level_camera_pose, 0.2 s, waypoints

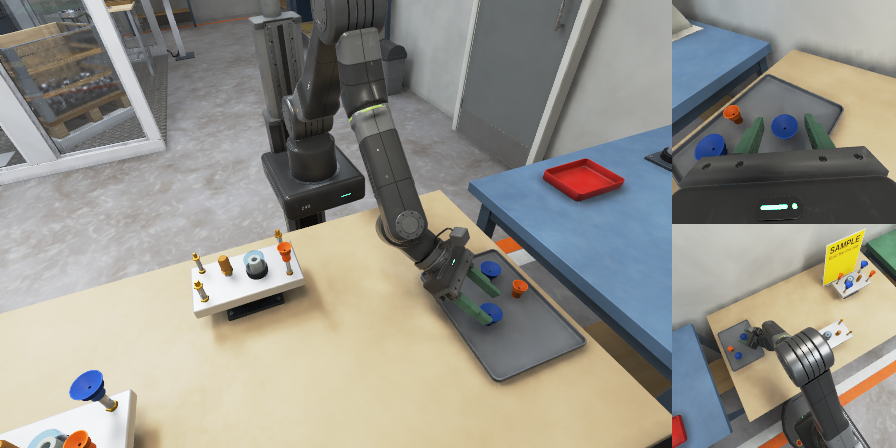R 251 563 393, 73 53 -44, -52 0 -86, 58. Base. Camera 1479, -4 66 75, 100 6 0
R563641348573553456448500414058 B500500500

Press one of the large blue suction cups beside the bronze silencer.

R564644347
